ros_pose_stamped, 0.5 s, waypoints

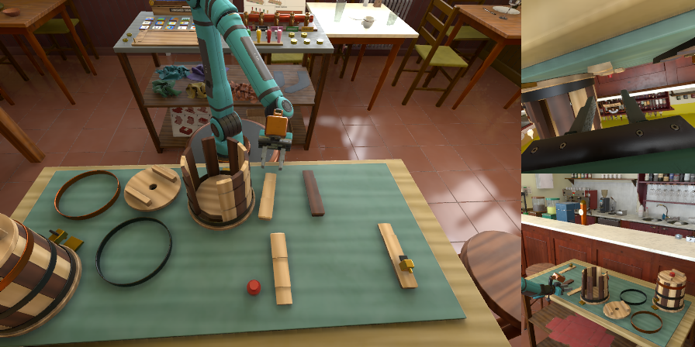R 479 366 72, 95 18 -24, -18 98 0, 46. Base. Camera 1002 485 661, -62 -18 -76, -32 95 3
pose: {position: {x: 0.4792, y: 0.3663, z: 0.0717}, orientation: {x: -0.073, y: 0.784, z: 0.057, w: 0.614}}
gripper: {position: 0.0459}
base: {forward: 0.0000, left: 0.0000, turn_left: 0.000}

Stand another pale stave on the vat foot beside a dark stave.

pose: {position: {x: 0.4799, y: 0.3658, z: 0.0269}, orientation: {x: -0.073, y: 0.784, z: 0.057, w: 0.614}}
base: {forward: 0.0000, left: 0.0001, turn_left: 0.000}
